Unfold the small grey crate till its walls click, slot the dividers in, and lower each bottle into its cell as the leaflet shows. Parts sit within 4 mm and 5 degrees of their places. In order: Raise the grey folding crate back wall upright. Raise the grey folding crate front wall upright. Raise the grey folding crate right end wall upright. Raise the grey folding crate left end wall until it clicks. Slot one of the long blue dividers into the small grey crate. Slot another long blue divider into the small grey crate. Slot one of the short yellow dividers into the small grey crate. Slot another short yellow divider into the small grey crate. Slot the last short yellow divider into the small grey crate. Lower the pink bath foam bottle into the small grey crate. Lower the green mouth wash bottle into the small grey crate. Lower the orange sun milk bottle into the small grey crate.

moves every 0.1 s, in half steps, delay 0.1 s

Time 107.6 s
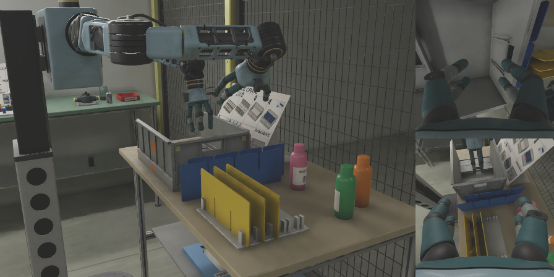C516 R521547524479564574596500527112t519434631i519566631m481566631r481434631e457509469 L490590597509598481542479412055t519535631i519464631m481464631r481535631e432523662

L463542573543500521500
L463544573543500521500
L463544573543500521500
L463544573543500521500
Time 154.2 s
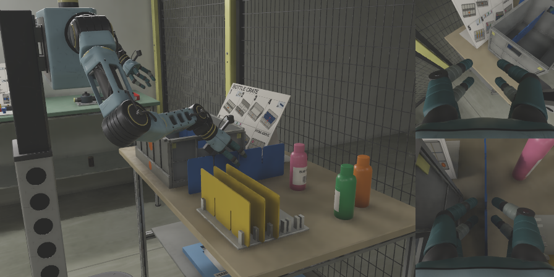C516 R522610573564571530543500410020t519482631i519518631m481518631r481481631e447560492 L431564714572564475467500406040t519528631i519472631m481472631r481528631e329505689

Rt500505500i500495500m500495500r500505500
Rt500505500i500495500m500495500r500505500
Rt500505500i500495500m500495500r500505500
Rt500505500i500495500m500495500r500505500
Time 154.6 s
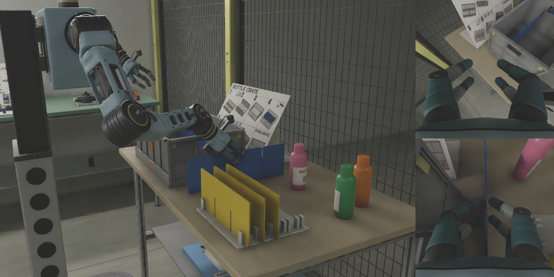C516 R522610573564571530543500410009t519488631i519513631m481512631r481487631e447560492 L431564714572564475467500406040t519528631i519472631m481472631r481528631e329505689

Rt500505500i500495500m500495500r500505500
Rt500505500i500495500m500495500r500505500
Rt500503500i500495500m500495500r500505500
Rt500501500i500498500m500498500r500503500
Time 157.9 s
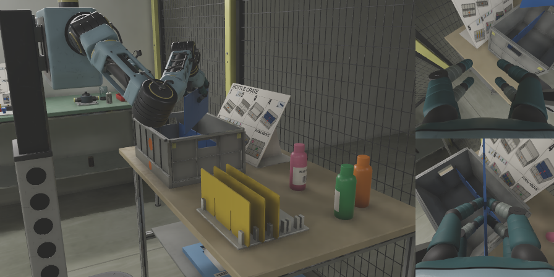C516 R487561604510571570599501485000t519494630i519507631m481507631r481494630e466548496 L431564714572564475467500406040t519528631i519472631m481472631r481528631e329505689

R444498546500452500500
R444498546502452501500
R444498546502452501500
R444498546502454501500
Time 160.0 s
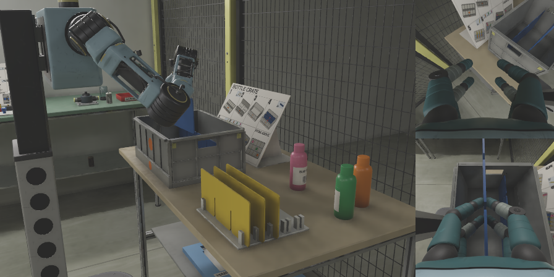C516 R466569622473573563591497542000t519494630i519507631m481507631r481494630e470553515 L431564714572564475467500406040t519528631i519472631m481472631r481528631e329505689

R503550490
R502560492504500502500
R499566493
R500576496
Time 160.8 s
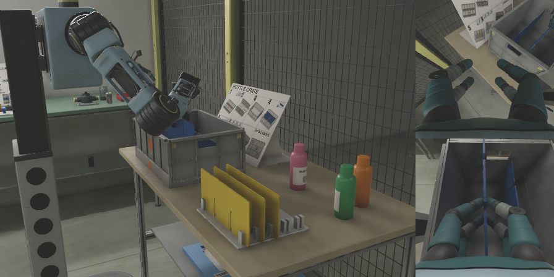C516 R466593621472571565591498542000t519494630i519507631m481507631r481494630e463559511 L431564714572564475467500406040t519528631i519472631m481472631r481528631e329505689

R500584496
R500566496
R500548496
R499528497
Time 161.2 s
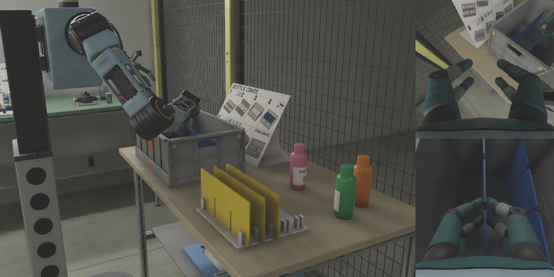C516 R466606621472570565591498542000t519494630i519507631m481507631r481494630e460562512 L431564714572564475467500406040t519528631i519472631m481472631r481528631e329505689

hold
hold
hold
Rt500515492i500474483m500475484r500524485
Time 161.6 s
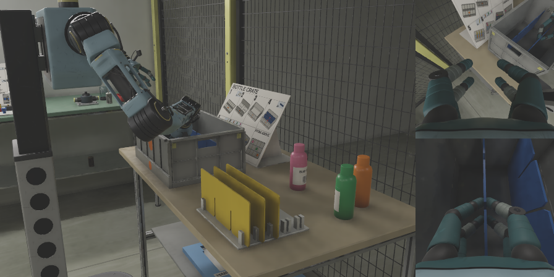C516 R466608621472571565591497542000t519493630i519507631m481507631r481493631e459562512 L431564714572564475467500406040t519528631i519472631m481472631r481528631e329505689

Rt500505498i500490496m500491496r500509496
Rt500499500i500501500m500501500r500499500
Rt500497500i500503500m500503500r500497500
Rt500495500i500505500m500505500r500495500
Rt500489500i500510499m500510499r500489500
Rt500491500r500491500
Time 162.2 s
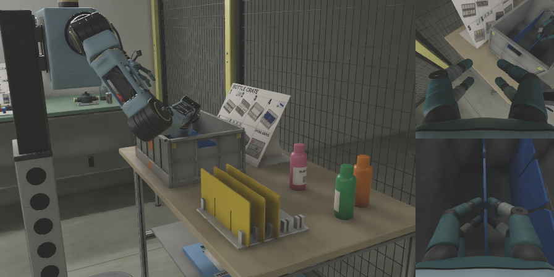C516 R466609621472571565591497542006t519489631i519512631m481511631r481489631e459562512 L431564714572564475467500406040t519528631i519472631m481472631r481528631e329505689

Rt500495500i500505500m500505500r500495500
R499494497
R499476497
R499452497
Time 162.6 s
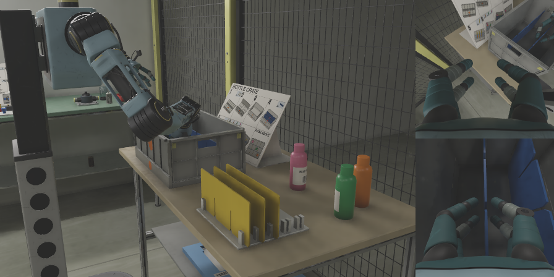C516 R466608621472571565591497542020t519482631i519518631m481518631r481482631e459562512 L431564714572564475467500406040t519528631i519472631m481472631r481528631e329505689

R501424494
R503402488
R513392469496500498500e535464474
R520394445491500496500
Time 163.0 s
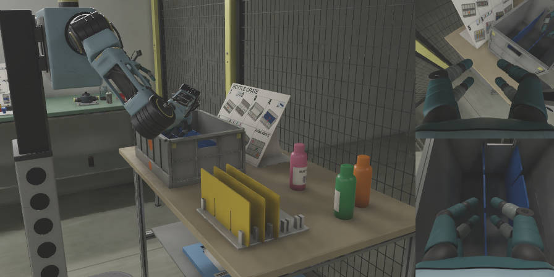C516 R467594619473571565591497541020t519482631i519518631m481518631r481482631e463559509 L431564714572564475467500406040t519528631i519472631m481472631r481528631e329505689

R534418416486500493500
R542446394481498493500
R549472379478498491500
R550486373478498491500
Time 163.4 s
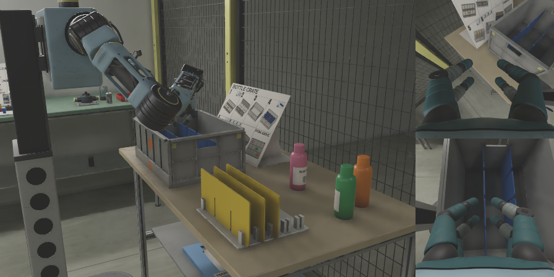C516 R474583604476578558591496542020t519482631i519518631m481518631r481482631e467550498 L431564714572564475467500406040t519528631i519472631m481472631r481528631e329505689

R550494373476500491500
R550498373475500492500
R551500371475500492500
R551500371475500492500
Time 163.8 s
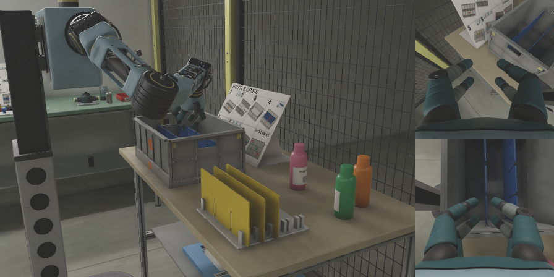C516 R482582583481586547591497542020t519482631i519518631m481518631r481482631e465539485 L431564714572564475467500406040t519528631i519472631m481472631r481528631e329505689

R551500371476500491500
R553498372476500491500
R554500370476500491500
R554498370476500491500
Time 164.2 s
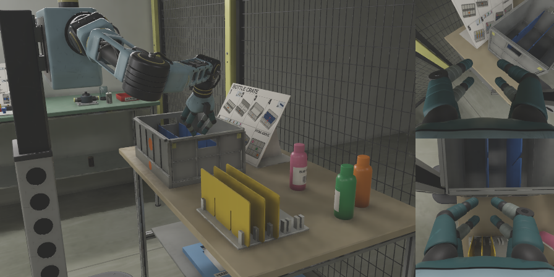C516 R490582564485592537591498542020t519482631i519518631m481518631r481482631e463529477 L431564714572564475467500406040t519528631i519472631m481472631r481528631e329505689

R551500371476500491500
R551498371476498491500
R551500371476500491500
R553498372476500491500
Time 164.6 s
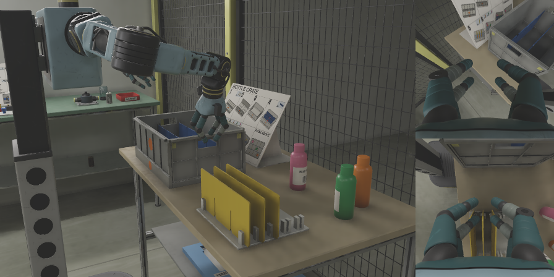C516 R500582540491597523590499543020t519482631i519518631m481518631r481482631e458512470 L431564714572564475467500406040t519528631i519472631m481472631r481528631e329505689

R550498373476500491500
R549498375476500491500
R547498380476500491500
R544498390478500490500
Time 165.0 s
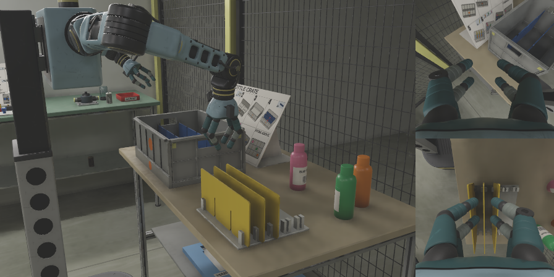C516 R509582519496599510591500542020t519482631i519518631m481518631r481482631e455502468 L431564714572564475467500406040t519528631i519472631m481472631r481528631e329505689

R535500408482500491500
R528500429486500493500
R515500456
hold
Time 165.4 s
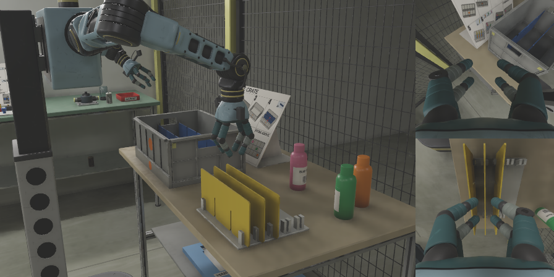C516 R514582506500600501590500543020t519482631i519518631m481518631r481482631e454498468 L431564713572564475467500406040t519528631i519472631m481472631r481528631e329505689

hold
hold
hold
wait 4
R498520499t500501500i500496499m500496499r500503499
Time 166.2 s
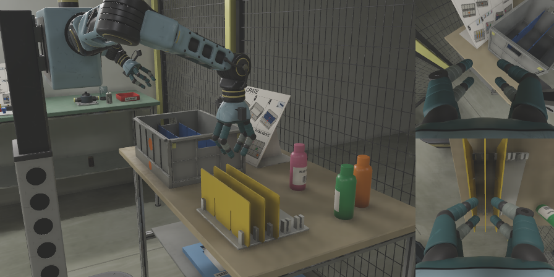C516 R514582506500600500590500543020t519482631i519518631m481518631r481482631e454498468 L431564714572564475467500406040t519528631i519472631m481472631r481528631e329505689

R498542499t500508497i500486495m500487495r500513495
R498562499499500502500t500503499i500494498m500495498r500505498
R500568500t500508497i500487495m500487495r500513495
R498568499t500497502i500506503m500506503r500494503
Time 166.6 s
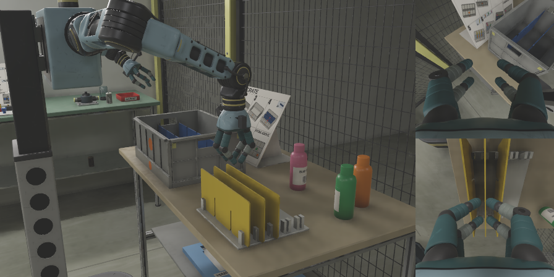C516 R515591506499600500591501542005t519488629i519508628m481509628r481491628e456504468 L431564714572564475467500406040t519528631i519472631m481472631r481528631e329505689

R498566499
R496562498499500497500i500509503
R498556499
R498538499
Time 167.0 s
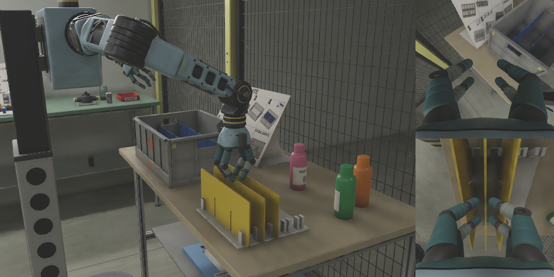C516 R514601505499600500591501543015t519484631i519515631m481515631r481485631e457512469 L431564713572564475467500406040t519528631i519472631m481472631r481528631e329505689

hold
hold
hold
hold
Rt500505500i500495500m500495500r500505500
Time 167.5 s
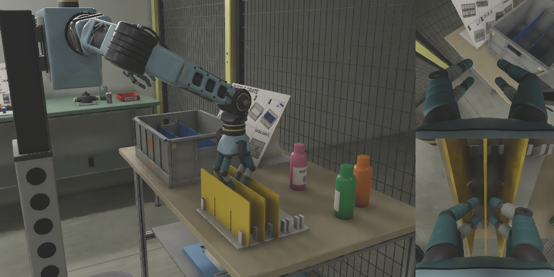C516 R515604505500600500591500543016t519484631i519516631m481516631r481484631e457513469 L431564714572564475467500406040t519528631i519472631m481472631r481528631e329505689

hold
Rt500505500i500495500m500495500r500505500
Rt500505500i500495500m500495500r500505500
Rt500505500i500495500m500495500r500505500
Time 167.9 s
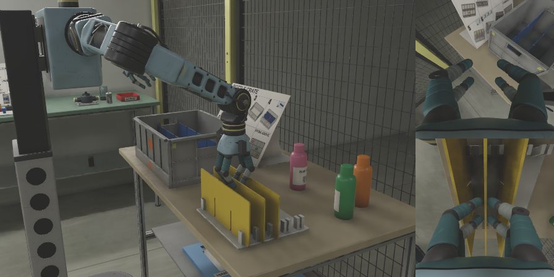C516 R515604505500600500591500543004t519490631i519510631m481510631r481490631e457513469 L431564714572564475467500406040t519528631i519472631m481472631r481528631e329505689

Rt500505500i500495500m500495500r500505500
R498486499t500501499i500499499m500498499r500501499
R498464499t500508495i500487493m500486492r500513493
R498434499t500516491i500475485m500474484r500525485
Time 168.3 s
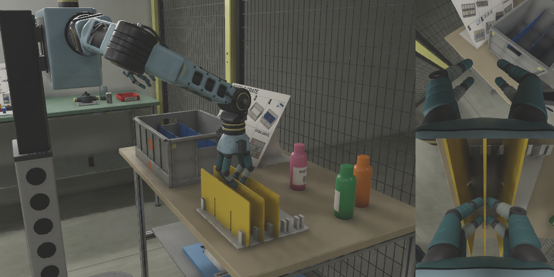C516 R514603505500600500590500543001t519492631i519509631m481509632r481492631e457513469 L431564714572564475467500406040t519528631i519472631m481472631r481528631e329505689

R498404499t500521487i500468478m500468478r500532478
R496382503i500469479r500531479
R495368506499502502500t500520488
R492364521501506503500
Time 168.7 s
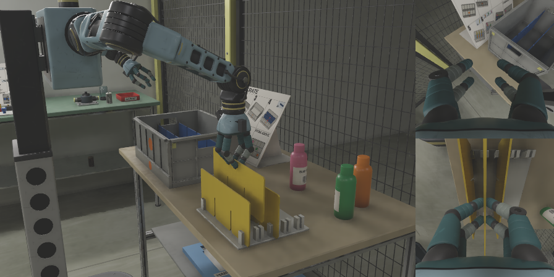C516 R514585506501600500591500542000t519494630i519507630m481507630r481494630e455500468 L431564713572564475467500406040t519528631i519472631m481472631r481528631e329505689

R487364536501512503500
R478376558502518501500
R471394584500526500500
R463420604499532502500
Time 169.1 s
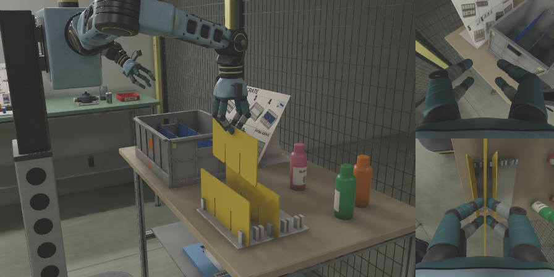C516 R512564514501600500594499534000t519494630i519507630m481507630r481494630e453494468 L431564713572564475467500406040t519528631i519472631m481472631r481528631e329505689

R458448620501538503500e554636522
R457470626502542501500e567668546
R456484632502544501500e576658572
R454492636500544500500e581616590
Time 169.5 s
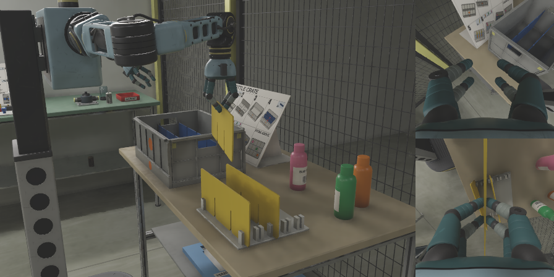C516 R505557534500600500599500512000t519494629i519507630m481507630r481494630e462517473 L431564713572564475467500406040t519528631i519472631m481472631r481528631e329505689

R453494639500542500500e580570596
R453496639500542500500e577538599
R453496639501542498500e573510597
R454498638501542498500e569496602
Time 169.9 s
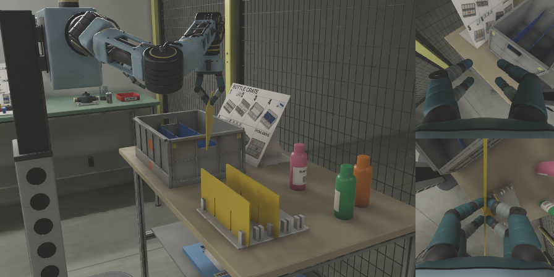C516 R498556558500600499599500487000t519494629i519507630m481507630r481494630e475527489 L431564714572564475467500406040t519528631i519472631m481472631r481528631e329505689

R453498635501542498500e564482606
R454500633502542501500t500519490e557474612
R454500633502542501500e550464613
R453498635504542502500e542452616
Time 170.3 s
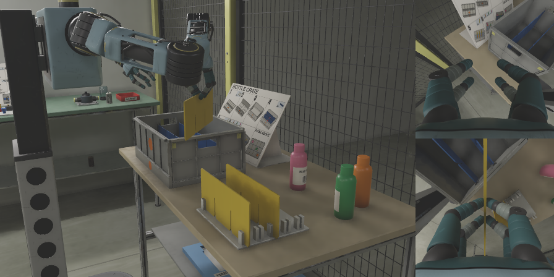C516 R490556581500600498593499463000t519494630i519507630m481507630r481494630e486523508 L431564714572564475467500406040t519528631i519472631m481472631r481528631e329504689

R453498635503542499500e532452618
R454498633503544499500
R455498634503544499500
R455500634504544500500
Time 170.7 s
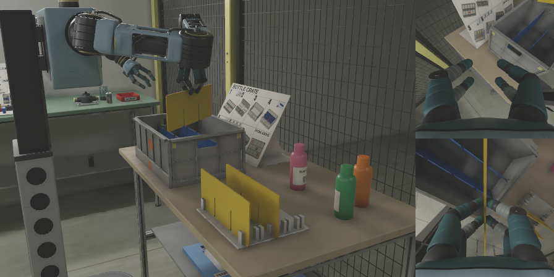C516 R483556603500600498581499442000t519494630i519507630m481507630r481494630e490517529 L431564714572564475467500406040t519528631i519472631m481472631r481528631e329504689

R453500635504542500500
R453500635504542500500
R453498635503542499500
R454498631503542499500e447484628
